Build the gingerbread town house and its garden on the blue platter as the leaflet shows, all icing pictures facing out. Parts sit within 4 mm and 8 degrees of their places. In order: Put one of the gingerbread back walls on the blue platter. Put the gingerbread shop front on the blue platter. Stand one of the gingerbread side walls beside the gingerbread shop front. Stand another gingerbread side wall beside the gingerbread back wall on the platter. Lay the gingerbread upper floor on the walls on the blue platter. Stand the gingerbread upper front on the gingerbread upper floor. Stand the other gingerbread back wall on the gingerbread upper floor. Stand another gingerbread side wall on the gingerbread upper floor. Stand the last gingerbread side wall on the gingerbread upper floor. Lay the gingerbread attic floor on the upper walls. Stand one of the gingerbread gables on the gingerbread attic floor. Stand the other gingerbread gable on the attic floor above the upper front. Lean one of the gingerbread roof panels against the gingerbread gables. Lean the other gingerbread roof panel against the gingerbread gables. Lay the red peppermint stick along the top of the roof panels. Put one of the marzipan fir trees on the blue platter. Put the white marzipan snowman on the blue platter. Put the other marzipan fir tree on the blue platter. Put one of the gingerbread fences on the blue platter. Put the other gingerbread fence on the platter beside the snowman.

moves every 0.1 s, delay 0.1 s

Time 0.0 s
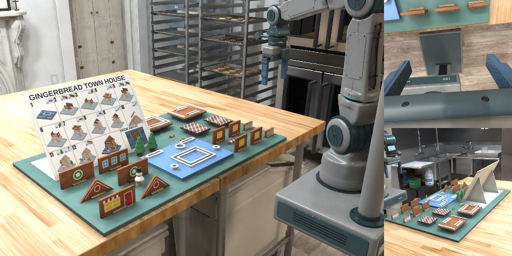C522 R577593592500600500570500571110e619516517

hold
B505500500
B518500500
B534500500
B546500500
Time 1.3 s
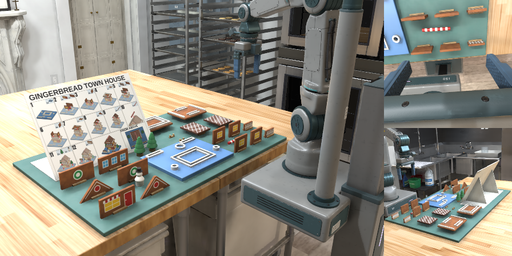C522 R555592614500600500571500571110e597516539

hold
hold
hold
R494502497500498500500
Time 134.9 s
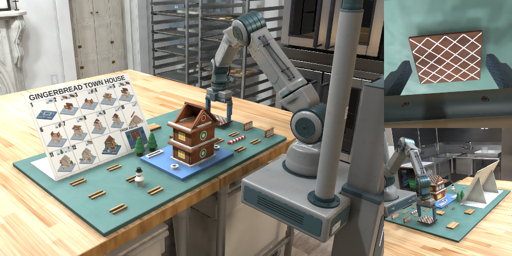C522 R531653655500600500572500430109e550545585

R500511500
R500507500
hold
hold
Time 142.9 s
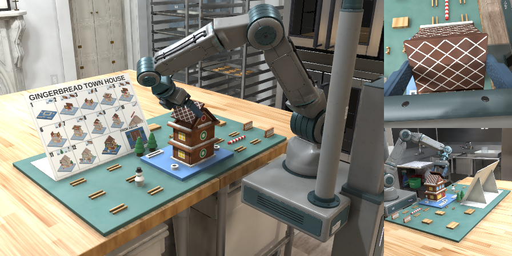C522 R499610557549570552572500431104e550534511

hold
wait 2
R500504500
R500508500499501500500
R500509500
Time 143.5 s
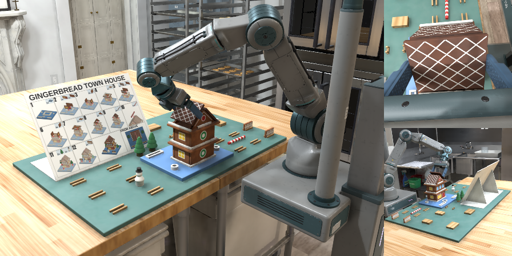C522 R499611557549571551572500431104e549534511

R500508501
R500507500
R500505500
hold
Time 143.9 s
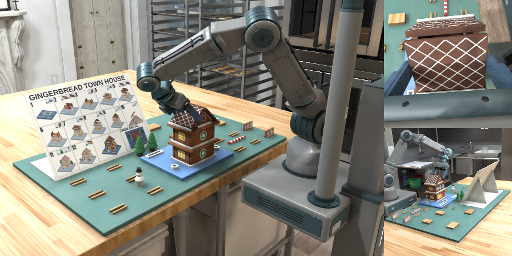C522 R499614557549571551572500431104e548535511

hold
hold
R500500500500500500506
hold
hold
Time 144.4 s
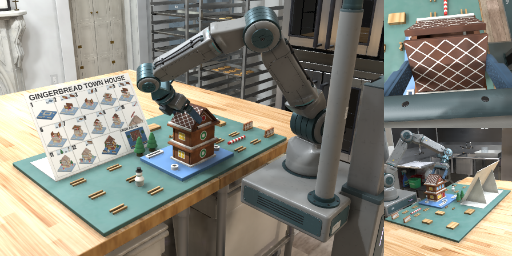C522 R499615557549571551572500431110e548535511

hold
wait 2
R501494500
R501486500
R500473500
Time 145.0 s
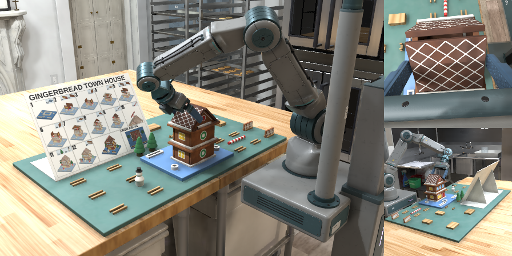C522 R499610557549571551572500431110e549534511

R500463501500499501500
R502464506499496501500
R505472514497493502500
R509490527494485504500
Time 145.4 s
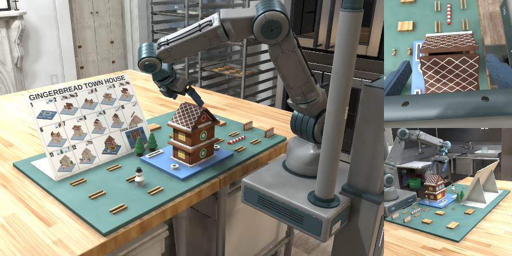C522 R500598559545573552576500435110e556529516

R514508538491478507500
R521521544487472507500
R524527546485468507500
R528530544484467505500
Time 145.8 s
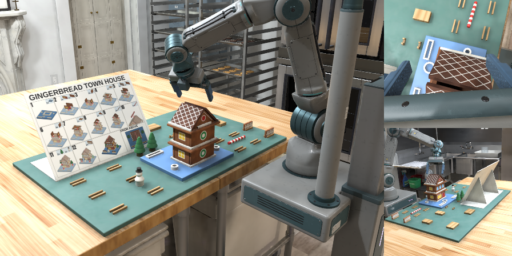C522 R508605577517585549595499469110e576519531

R531529540484468503500
R532527535484469501500
R532525530485471500500
R533524526487474498500
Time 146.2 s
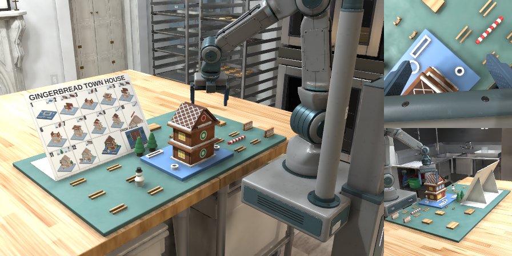C522 R521617593496595530599500515110e592516542

R532524522488476497500
R532524520489476496500
R533529519490477495500
R535535517490478494500
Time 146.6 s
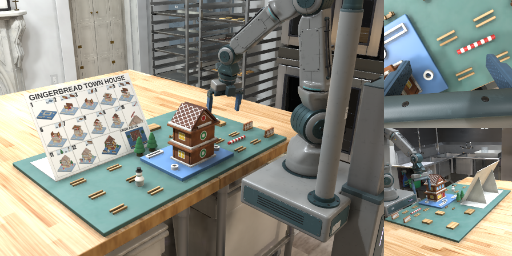C522 R536628602494599512588500548110e586517543

R532539515491479494500
R526540512493483495500
R518536507496489496500
R509524503499494498500
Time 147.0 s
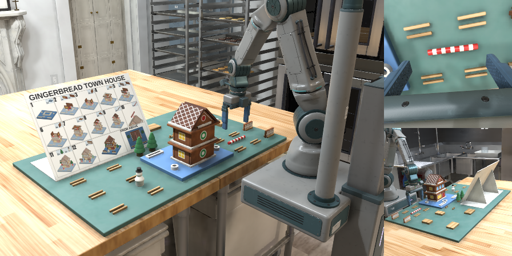C522 R547645607500600500574500568110e568522550

R502512500
R500504500
R500501500
hold
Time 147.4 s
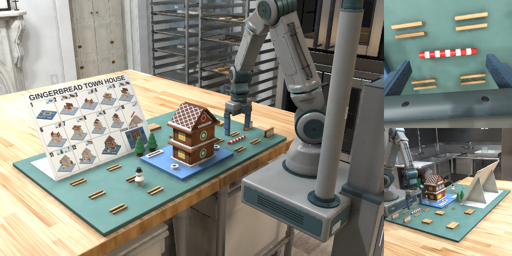C522 R547648607500600500572500569110e565523552

hold
R500500500
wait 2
R500506500
R500512500
R500516500500501500500
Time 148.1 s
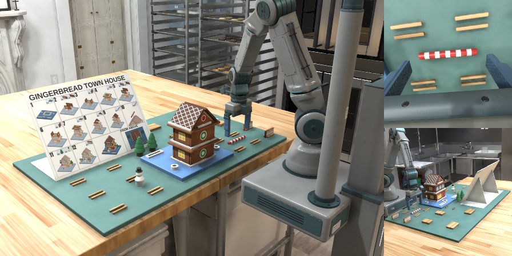C522 R547651607500600500572500569110e563524553

R500516500
R500513500
R499509500
R500505500
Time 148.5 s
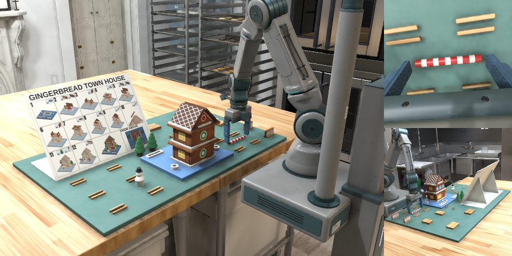C522 R547657607500600500573500568110e559527557

hold
hold
R500499500500500500488
hold
hold
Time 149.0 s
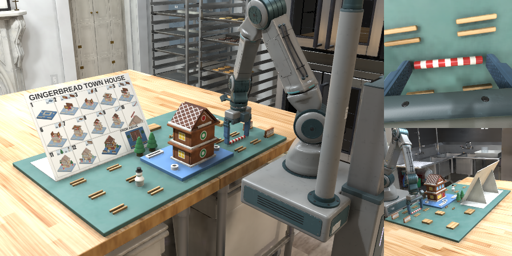C522 R547657607500600500573500568099e559527557

hold
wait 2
R500495500
R499487499500499500500
R495473494500494500500
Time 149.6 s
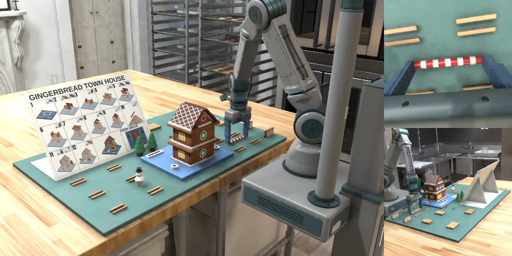C522 R547655607500600500573500569099e561526555

R489459489500488500500
R480445480500479500500
R472437471499471500500
R467432465500464500500
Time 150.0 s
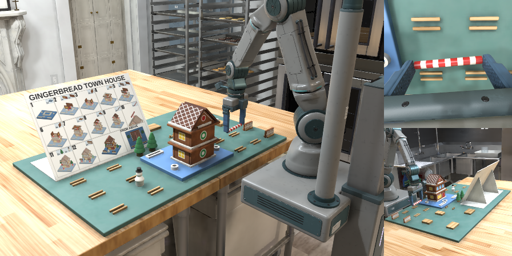C522 R541636600500600500555500584099e581518545

R464432462500461500500
R462438461500459499500
R461447460500459499500
R460458459499459500500
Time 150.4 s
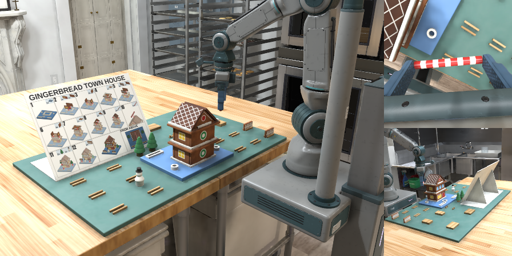C522 R525608585500600501500499600099e596516543

R461469459499459500500
R463480462499462500500
R467489466499466500500
R476501475500474500500
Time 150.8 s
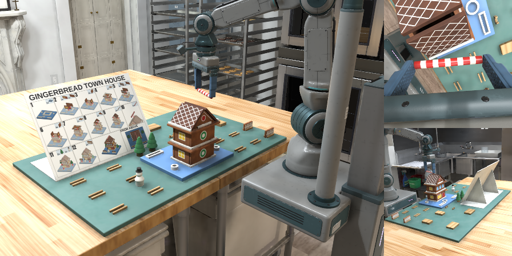C522 R510596568500600500445500584099e590516540

R485510483500483500500
R492512491500491500500
R497509498
R500505500
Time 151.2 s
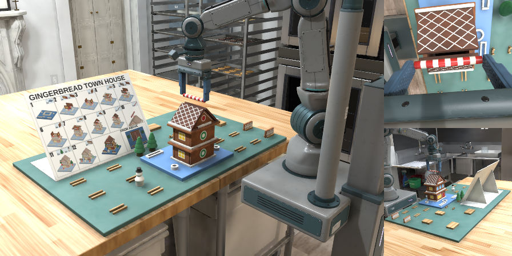C522 R504600561500600500428500569099e585517539

hold
hold
hold
hold
R500503501
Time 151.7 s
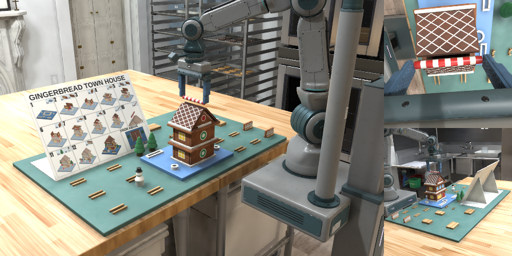C522 R504600562500600500428500569099e585517539

R501506501499501501500
R501508501
R501507500500500500500
R500505500
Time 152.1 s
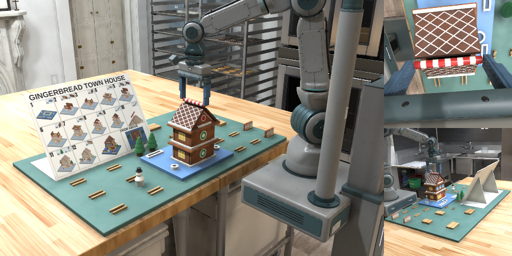C522 R504604562499600500428500570099e585517539

R500504500
R500502500
hold
hold
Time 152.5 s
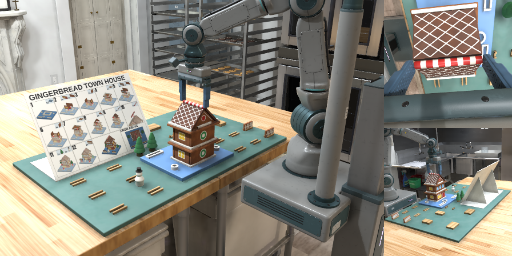C522 R504604562499600500428500570099e584517539

R500500500500500500510
hold
hold
hold
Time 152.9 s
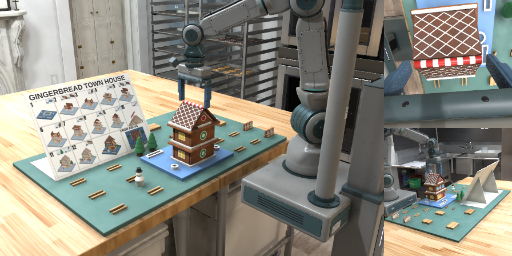C522 R504604562499600500428500570109e584517539

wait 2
R500494500
R499488500
R491484502501500499500
R481485505502500498500
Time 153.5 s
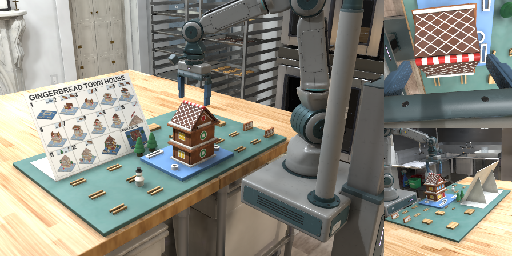C522 R503600562500600500428500570109e584517539

R467498508503500497500e461509488
R457513510505500495460
R450524511506500494460
R448529513506500495460
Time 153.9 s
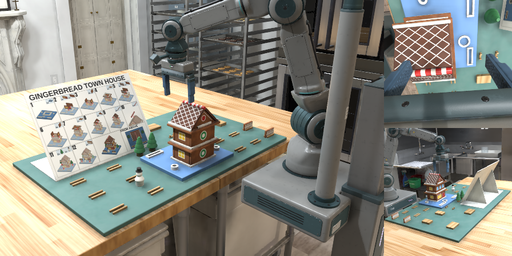C522 R485604566507600507428500570077e562524533

R448533514506500495471
R448537514506499495500
R451545512505499495500
R457549511505500496500e448549501
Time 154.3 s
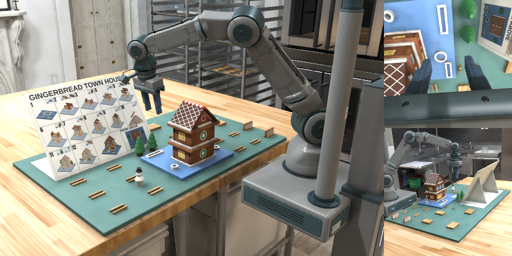C522 R463620571515598515428501569048e534541533

R469546508504500498500e462541500
R481539505502500499500e476529501
R492525503
R497513501
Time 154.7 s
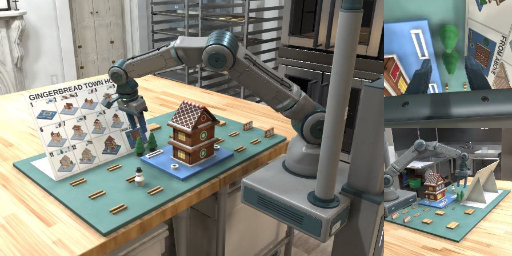C522 R454636574518597518428501569048e522555533

R500505500
R501503500
hold
R500500500
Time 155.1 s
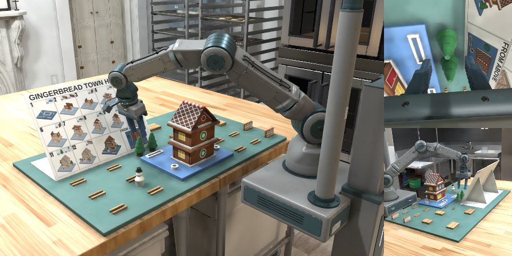C522 R454638574518597518428500569048e522556533

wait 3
R500502500501500500500
R500505500
R500509500
R500513500
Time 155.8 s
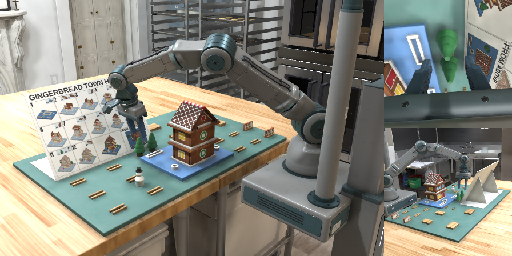C522 R454639574518597519428500569048e521556533

R500521500
R500526500
R500523500
R501515501
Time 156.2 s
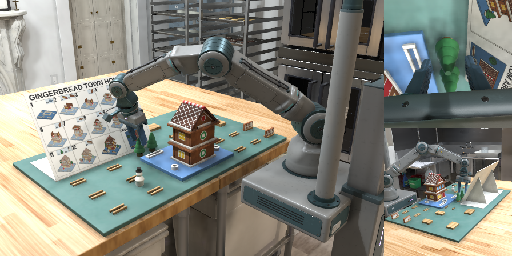C522 R454648573518596519428500569048e519560533

R501507500
hold
hold
R500500500500500500483
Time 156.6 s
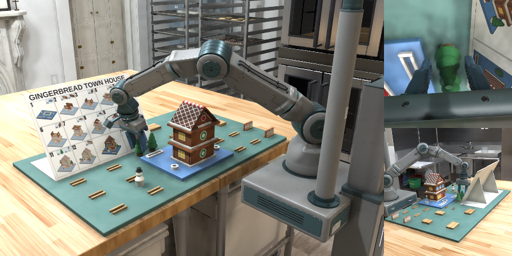C522 R454651573518597519428500569048e519560533

hold
hold
hold
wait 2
R500495501
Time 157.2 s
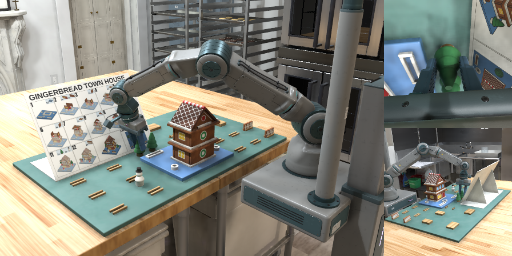C522 R454651573518597519428500569033e518560533

R500488500
R501478496
R503472489
R508475478e513483485
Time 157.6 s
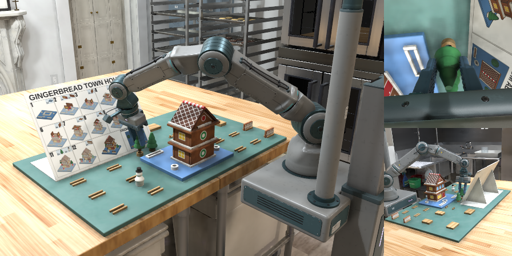C522 R454643572518597519428500569033e521556532

R513482467e517482478
R521491458e521479475
R529497455e525477475
R536500458e529474477
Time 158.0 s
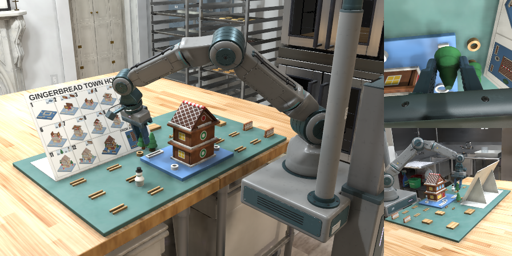C522 R463639555518597519428499569033e530547522

R541500464e532474481
R544500472e533475487
R544500479e532477492
R535502486e524483495
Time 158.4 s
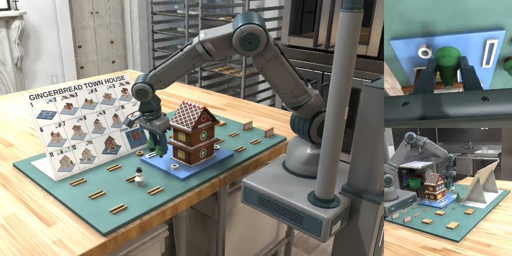C522 R481639542517597519428499569033e544536516

R524505492
R512507497
R504507499
R501505500
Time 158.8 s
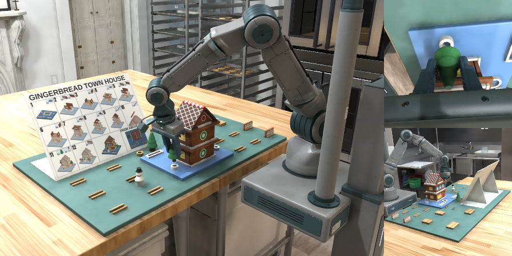C522 R488641540518597519428499569033e548534515

hold
hold
R500500500
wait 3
R500502500
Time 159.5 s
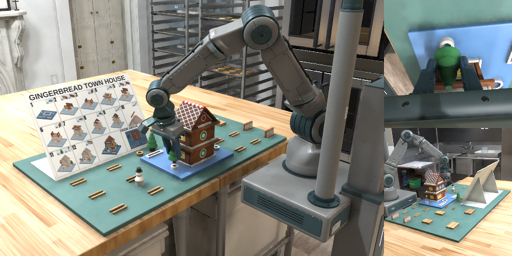C522 R488642540518597519428500569033e547534515

R500505500
R500506500
R500505500
R500505500
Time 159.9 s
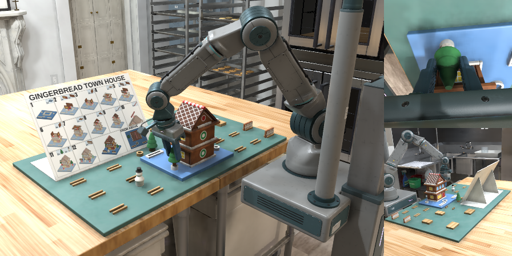C522 R488644540518596519428500569033e546535515

R501506500
R501507500
R500507500
hold
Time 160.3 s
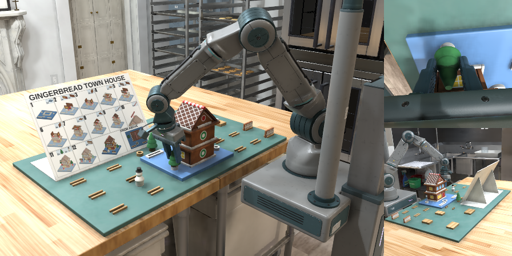C522 R488647540518596519428500569033e545536514

R500501500
hold
hold
R500500500500500500511
hold
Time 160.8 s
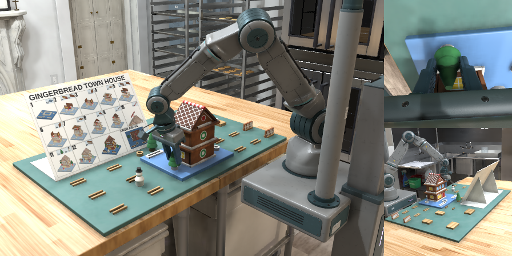C522 R488648540518597519428500569044e545536514

hold
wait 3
R500495501
R500487501
R501475500
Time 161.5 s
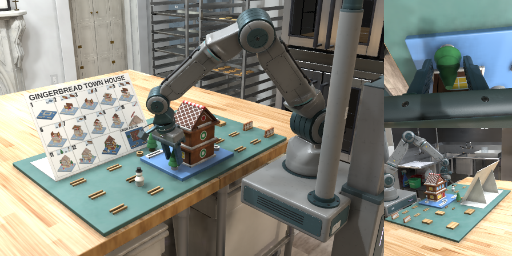C522 R488646540518596519428500569044e546535515

R501465499
R499458499499499500500
R495458497498497501500e518488506
R487469491494493505500e514491507
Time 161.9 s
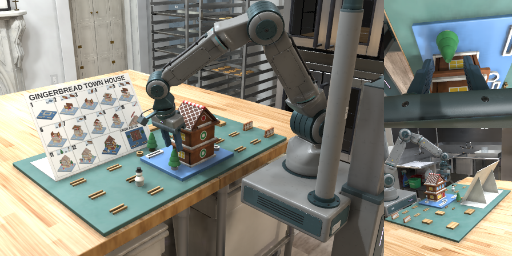C522 R487631540517597518427500568044e554530518

R476484483489488509500e507494510
R465501475482482512500e496500514
R457514468477477514484e485506517
R457519467475477513500e476511519
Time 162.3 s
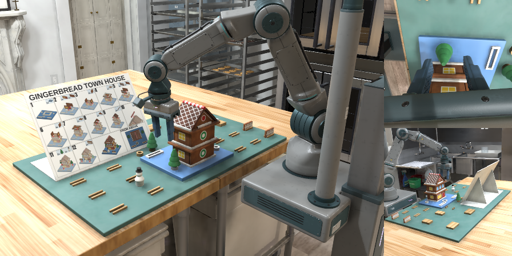C522 R476626531501600500414501551044e552530523

R462518470476479511500
R473516478482485508500
R484515486489491505500
R493512493494496502500
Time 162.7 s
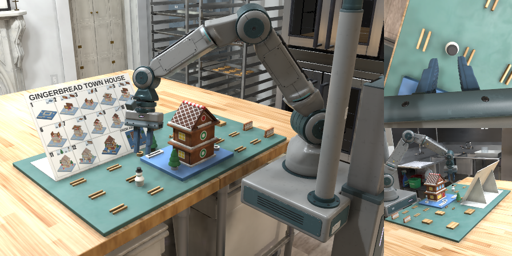C522 R462633520492595470403500526028e542535530

R498510498
R500506500
hold
hold
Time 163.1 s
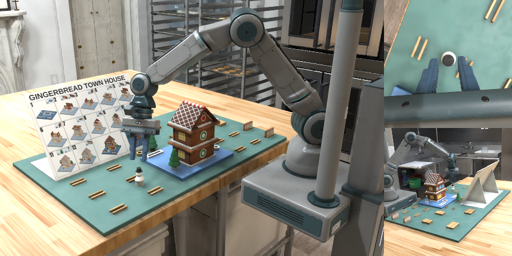C522 R461637518492594467403500524028e540537531

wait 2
R500504500
R500509500500499500500
R500514501
R501516501
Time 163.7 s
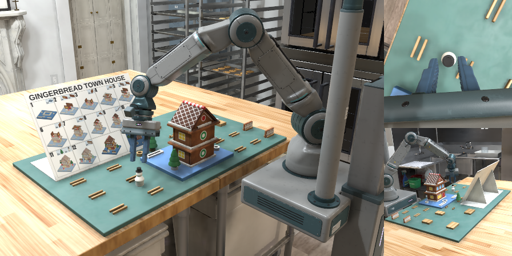C522 R461640518492594467403500523028e539538531

R501514500
R500509500
R500505500
hold
